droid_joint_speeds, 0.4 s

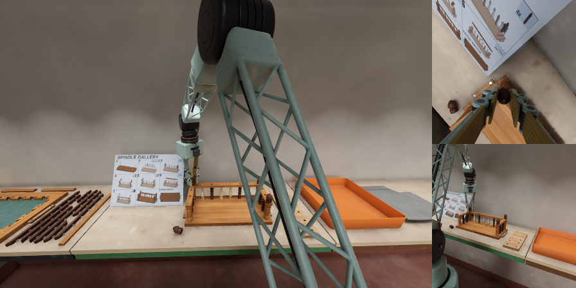R joints -4 28 99 0 53 -21, 774 50 1003, 0 0 -100, 41 -91 0, 27. Torso joints 11. Base. Head -21 20. Camera 67 177 1482, 88 -34 -34, -36 -93 0

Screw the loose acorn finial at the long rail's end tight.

[-0.01, -0.01, 0.02, -0.01, -0.02, 1.57, 1.00, 0.000, 0.000, 0.000, 0.000, 0.00, 0.00]
